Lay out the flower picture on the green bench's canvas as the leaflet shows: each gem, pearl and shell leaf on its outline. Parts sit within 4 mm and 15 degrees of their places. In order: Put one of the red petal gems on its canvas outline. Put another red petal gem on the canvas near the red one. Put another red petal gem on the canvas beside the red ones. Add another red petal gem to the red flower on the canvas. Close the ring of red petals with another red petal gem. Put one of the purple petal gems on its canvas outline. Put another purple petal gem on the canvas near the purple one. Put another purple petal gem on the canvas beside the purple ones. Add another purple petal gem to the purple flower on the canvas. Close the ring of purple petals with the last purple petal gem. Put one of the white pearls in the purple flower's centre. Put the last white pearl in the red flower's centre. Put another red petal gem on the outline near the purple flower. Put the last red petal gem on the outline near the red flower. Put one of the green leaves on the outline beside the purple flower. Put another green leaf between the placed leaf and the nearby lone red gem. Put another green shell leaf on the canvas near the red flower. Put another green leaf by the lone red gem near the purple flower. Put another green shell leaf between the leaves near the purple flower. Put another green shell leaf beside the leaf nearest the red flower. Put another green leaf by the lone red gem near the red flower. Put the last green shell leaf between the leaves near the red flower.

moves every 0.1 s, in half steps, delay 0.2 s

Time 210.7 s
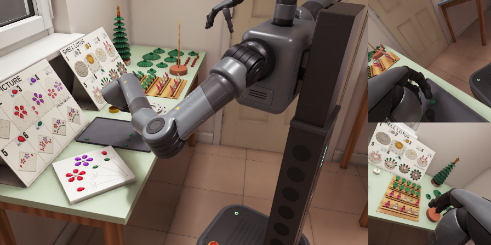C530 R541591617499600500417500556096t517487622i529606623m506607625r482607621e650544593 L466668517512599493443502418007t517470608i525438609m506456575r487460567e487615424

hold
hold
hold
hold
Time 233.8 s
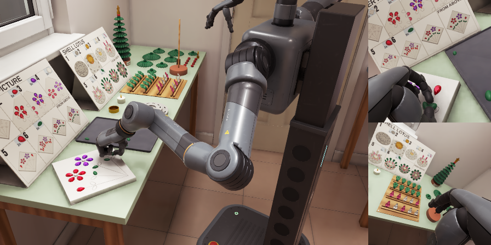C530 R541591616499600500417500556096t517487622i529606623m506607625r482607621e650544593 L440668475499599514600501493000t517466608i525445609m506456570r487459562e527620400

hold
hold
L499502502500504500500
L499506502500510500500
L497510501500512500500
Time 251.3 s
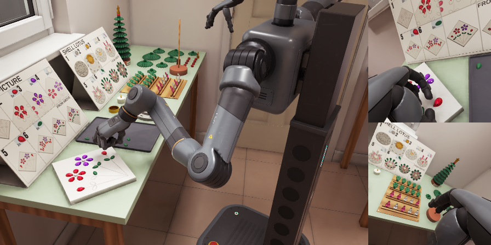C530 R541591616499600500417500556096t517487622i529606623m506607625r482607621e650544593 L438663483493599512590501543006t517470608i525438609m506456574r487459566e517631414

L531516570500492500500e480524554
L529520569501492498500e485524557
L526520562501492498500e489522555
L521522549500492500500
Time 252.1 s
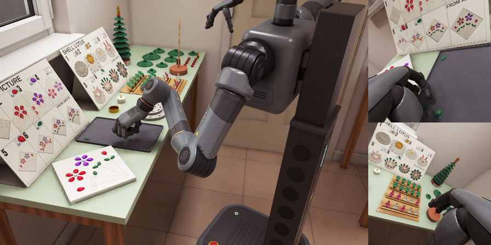C530 R541591616499600500417500556096t517487622i529606623m506607625r482607621e650544593 L448670509492599511585502553006t517470608i525437609m506456574r487459566e510641435

hold
L500514500
L502526501500498500500
L502528501
L500520500
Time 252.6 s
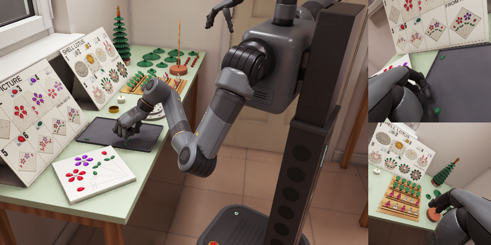C530 R541591616499600500417500556096t517487622i529606623m506607625r482607621e650544593 L449671509492599511585501552006t517470608i525437609m506456574r487459566e510642436

L500512500
L502506501
L500506500
L500506500
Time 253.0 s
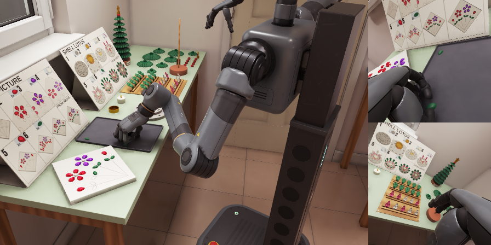C530 R541591616499600500417500556096t517487622i529606623m506607625r482607621e650544593 L449675509491599511585501553006t517470608i525437609m506456574r487459566e512642436

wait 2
Lt500496501i499505500
hold
Li499505500
Li500505500
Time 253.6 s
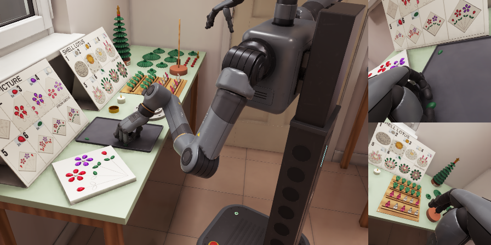C530 R541591616499600500417500556096t517487622i529606623m506607625r482607621e650544593 L449676509491599511585501553003t517468607i525440609m506456574r487459566e512642436

Lt500498500i500505500
Lt500502500i500501499
Lt500500499i500501498m500500499r500500499
Lm500500498r500500498
Lt500499500i500502499m500500497r500500497
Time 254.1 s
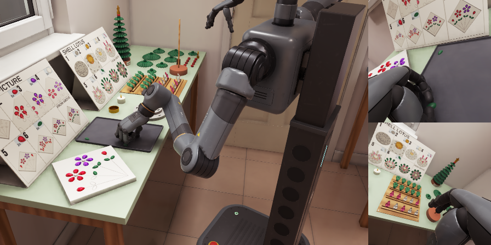C530 R541591616499600500417500556096t517487622i529606623m506607625r482607621e650544593 L449675509491599511585501553000t517467607i525444609m506456574r487459566e512642436

Li500502500m500500497
Lr500500498
hold
hold
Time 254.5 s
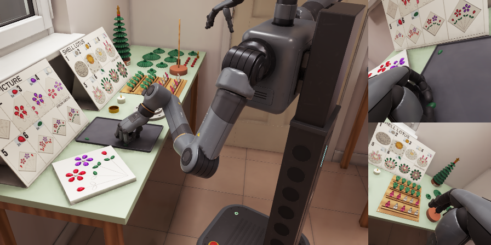C530 R541591616499600500417500556096t517487622i529606623m506607625r482607621e650544593 L449676509491599511585501553000t517467606i525444609m506456571r487459564e512642436

L500514500
L500522500
L503524502
L504524505
L506524506
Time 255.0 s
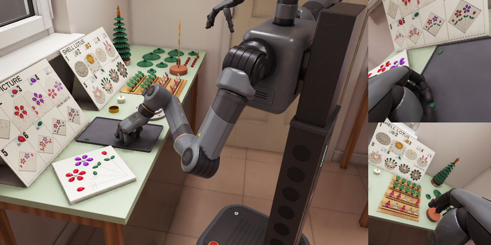C530 R542591616499600500417499556096t517487622i529606623m506607625r482607621e650544593 L449676509490599511585502553001t517467606i525444608m506456571r487459563e512642436

L507524507
L507522507
hold
L506522506
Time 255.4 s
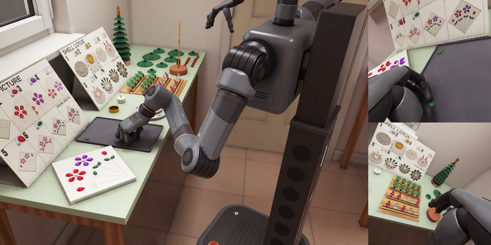C530 R541591616499600500417499556096t517487622i529606623m506607625r482607621e650544593 L449676510490599511584502554000t517466605i525443608m506456571r487459563e512643436

hold
hold
L503518502
L503514502
L503510502
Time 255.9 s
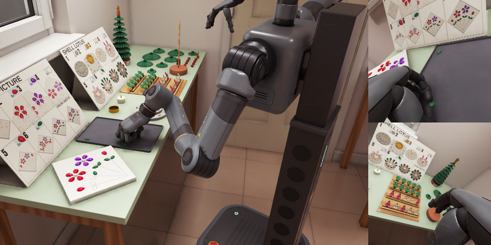C530 R541591616499600500417499556096t517487622i529606623m506607625r482607621e650544593 L450676510490599511584502553000t517466605i525443608m506456571r487459563e512643437

L502506504
L503502502e494496498
L502500501
L500496500
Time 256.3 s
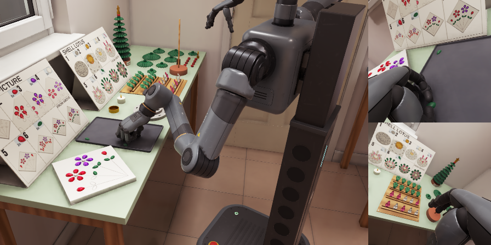C530 R541591616499600500417500556096t517487622i529606623m506607625r482607621e650544593 L450676510491599511585502553000t517466606i525443609m506456571r487459563e512643437

L500492500
Lt501498500i500502499
Lt500499500
Lt500499500i500501500
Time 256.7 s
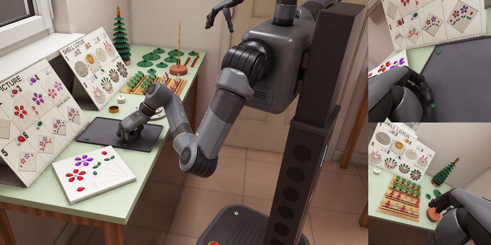C530 R541591616499600500417500556096t517487622i529606623m506607625r482607621e650544593 L450675511492599511585501553000t517466607i525445609m506456571r487459563e511642437

Lt500496501i500504501m500500504r500500504
L500498500
Lt500496500
L500496500t500496500i500499500
L500494500t500495500
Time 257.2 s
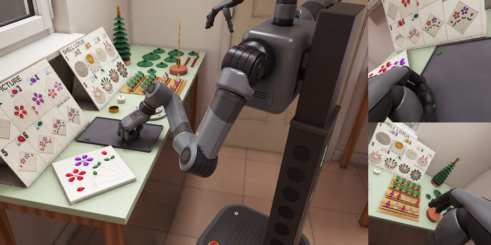C530 R541591616499600500417500556096t517487622i529606623m506607625r482607621e650544593 L450674511492599511585501553000t518463608i524449609m506456574r487459566e511642437

L500492500t500500499i500502499
L500492500t500500499i500504498m500500498r500500498
Lm500500497r500500497
hold
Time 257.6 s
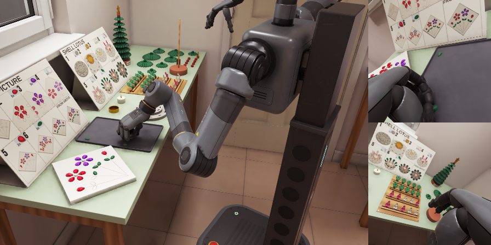C530 R541591616499600500417500556096t517487622i529606623m506607625r482607621e650544593 L450673511492599511585501553000t517461608i524448609m506456575r487459567e511642437

Lm500500498r500500498
L500494500500506500500i500501499
L499476497500522500500t500502500i500497500m500500501r500500501
L499462497500540500500t500507501i501490500m500500503r500500503
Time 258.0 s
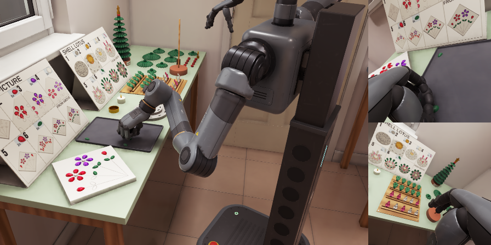C530 R541591616499600500417500556096t517487622i529606623m506607625r482607621e650544593 L450672511492599511585501553000t517461607i524450609m506456571r487459563e511642437

L499458494500554500500t500510501i501488500m500500504
L497466493498562499500t500507500i501490500r500500502e488456430
L497482493498566499500m500500501e490450427
L499494494500566500500e497448431
